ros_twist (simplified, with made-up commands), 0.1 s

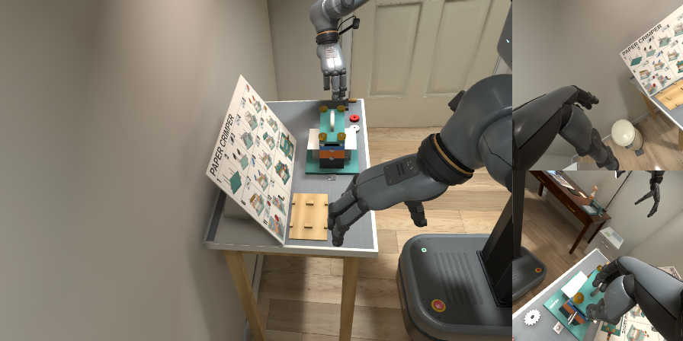R 504 -179 995, 0 2 -100, -12 99 2, 33, tips 17 22 123, 26 71 124, 6 72 124, -13 40 67. L 479 427 1159, 0 0 -100, -100 -1 0, 96, tips 17 13 122, 29 -106 123, 6 -107 125, -18 -107 121. Base. Camera 564 774 1609, 17 -70 -69, -99 -10 -14

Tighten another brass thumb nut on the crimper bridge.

right_twist: {linear: {x: -0.019, y: 0.002, z: -0.029}, angular: {x: 0.06, y: -0.03, z: 1.09}}
right_gripper: {position: 0.033}
right_thumb: {thumb_x: 0.000, thumb_y: 0.000, thumb_z: 0.000}
right_index: {index_x: 0.000, index_y: 0.000, index_z: 0.000}
right_middle: {middle_x: 0.000, middle_y: 0.000, middle_z: 0.000}
right_ring: {ring_x: 0.000, ring_y: 0.000, ring_z: 0.000}
left_twist: {linear: {x: 0.000, y: 0.000, z: 0.000}, angular: {x: 0.00, y: 0.00, z: 0.00}}
left_gripper: {position: 0.096}
left_thumb: {thumb_x: 0.000, thumb_y: 0.000, thumb_z: 0.000}
left_index: {index_x: 0.000, index_y: 0.000, index_z: 0.000}
left_middle: {middle_x: 0.000, middle_y: 0.000, middle_z: 0.000}
left_ring: {ring_x: 0.000, ring_y: 0.000, ring_z: 0.000}
cmd_vel: {linear: {x: 0.000, y: 0.000}, angular: {z: 0.00}}
